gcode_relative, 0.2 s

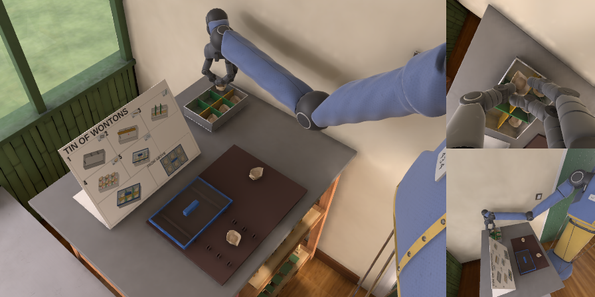R 704 -833 87, -7 6 -100, -100 -4 6, 5, tips 0 -21 175, 15 22 179, -15 -10 160. Base. Camera 417 464 1171, 14 -65 -74, -98 -21 0

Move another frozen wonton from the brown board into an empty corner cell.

G91 G1 X-0.6 Y0.9 Z-17.4 A0.2 B0.6 C-1.4 S0.0
